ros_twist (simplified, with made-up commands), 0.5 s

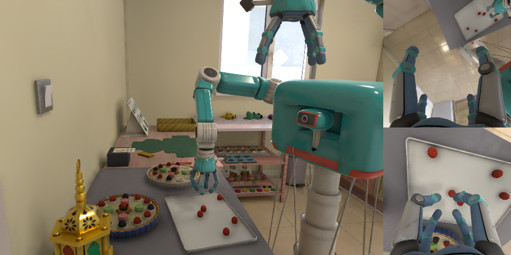R 469 -159 845, 0 0 -100, 72 70 0, 35, tips 0 -24 123, 24 0 123, 0 24 123, -24 0 124. L 523 220 1296, 0 0 -100, 0 -100 0, 126, tips 0 73 123, 73 0 123, 0 -73 123, -73 0 123. Base. Camera 952 605 1272, -47 -85 -21, -88 48 2

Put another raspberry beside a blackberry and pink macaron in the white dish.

right_twist: {linear: {x: 0.023, y: 0.233, z: -0.010}, angular: {x: 0.00, y: 0.00, z: 0.00}}
right_gripper: {position: 0.035}
right_thumb: {thumb_x: 0.000, thumb_y: 0.000, thumb_z: 0.000}
right_index: {index_x: 0.000, index_y: 0.000, index_z: 0.000}
right_middle: {middle_x: 0.000, middle_y: 0.000, middle_z: 0.000}
right_ring: {ring_x: 0.000, ring_y: 0.000, ring_z: 0.000}
left_twist: {linear: {x: 0.000, y: 0.000, z: 0.000}, angular: {x: 0.00, y: 0.00, z: 0.00}}
left_gripper: {position: 0.126}
left_thumb: {thumb_x: 0.000, thumb_y: 0.000, thumb_z: 0.000}
left_index: {index_x: 0.000, index_y: 0.000, index_z: 0.000}
left_middle: {middle_x: 0.000, middle_y: 0.000, middle_z: 0.000}
left_ring: {ring_x: 0.000, ring_y: 0.000, ring_z: 0.000}
cmd_vel: {linear: {x: 0.000, y: 0.000}, angular: {z: 0.000}}
